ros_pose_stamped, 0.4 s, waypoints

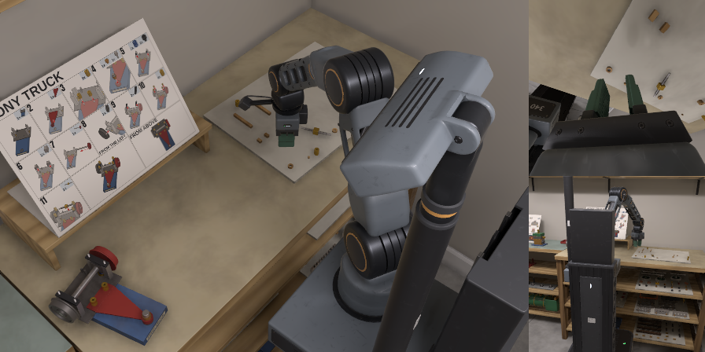R 440 -204 99, 0 -1 -100, 63 -78 1, 28. Base. Camera -185 659 1186, 41 -51 -76, -78 -63 0
pose: {position: {x: 0.4396, y: -0.2036, z: 0.0993}, orientation: {x: 0.943, y: 0.333, z: 0.000, w: 0.005}}
gripper: {position: 0.0284}
base: {forward: 0.0000, left: 0.0000, turn_left: 0.000}

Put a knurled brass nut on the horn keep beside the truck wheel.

pose: {position: {x: 0.4245, y: -0.3330, z: 0.0897}, orientation: {x: 0.845, y: 0.529, z: -0.026, w: 0.071}}
